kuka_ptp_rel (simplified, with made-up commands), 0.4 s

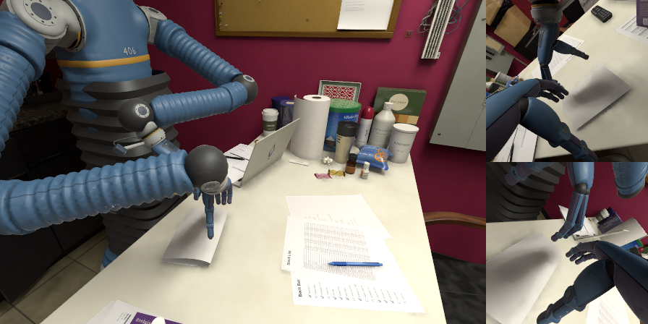R joints 27 51 -35 105 92 -84 -71, 576 -310 92, 0 1 -100, -25 97 1, 116, tips 15 -26 139, 23 111 142, 6 110 142, -11 111 137. L joints 64 -3 -95 106 -145 109 -64, 430 -286 126, -9 -2 -100, -97 -22 9, 116, tips 15 27 139, 23 -110 142, 6 -111 142, -11 -111 138. Torso joints 464. Camera 836 -777 539, -32 83 -47, 94 35 -1

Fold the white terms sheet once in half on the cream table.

R: PTP_REL {A1 2.89, A2 2.37, A3 2.96, A4 -3.36, A5 4.56, A6 -3.64, A7 -1.74}
R: GRIP(115.8)
L: PTP_REL {A1 0.00, A2 0.04, A3 0.01, A4 0.06, A5 0.00, A6 0.00, A7 0.01}
